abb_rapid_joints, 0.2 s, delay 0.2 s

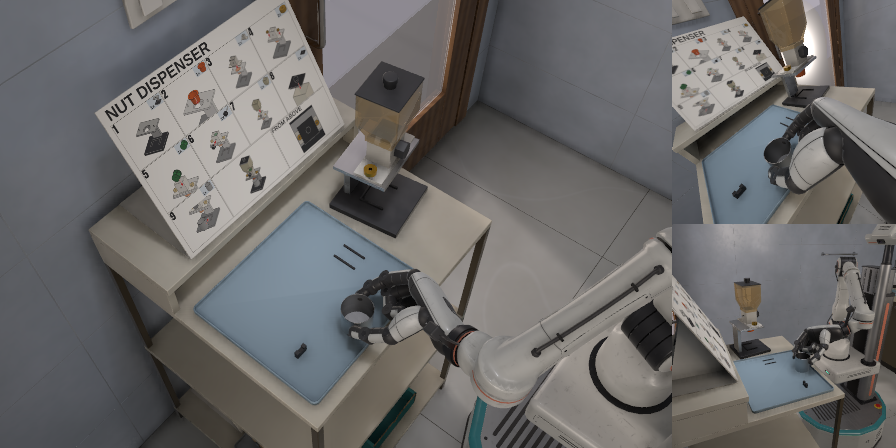R joints -66 -5 124 -93 80 157, 475 350 53, 71 42 -57, 51 -86 0, 31, tips 22 30 176, 22 103 178, 9 61 96, -14 58 85, -30 58 77. Torso joints 206. Camera 114 838 1138, 38 -45 -81, -76 -65 0
MoveAbsJ [-66.0,-5.4,124.3,-93.0,80.0,156.6], vmax, fine, tool0;
g_MoveTo 30.8;
Set_thumb [21.6,30.0,176.3];
Set_index [21.6,102.7,177.9];
Set_middle [8.9,61.4,95.7];
Set_ring [-13.8,57.9,85.4];
Set_little [-30.0,57.8,77.1];
Set_torso [205.6];

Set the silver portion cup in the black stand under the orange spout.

MoveAbsJ [-65.9,-7.0,122.4,-92.3,81.9,152.4], vmax, fine, tool0;
g_MoveTo 15.8;
Set_thumb [22.3,41.2,174.5];
Set_index [22.8,90.5,175.9];
Set_middle [8.9,62.6,90.0];
Set_ring [-14.8,59.0,80.0];
Set_little [-30.3,59.1,73.0];
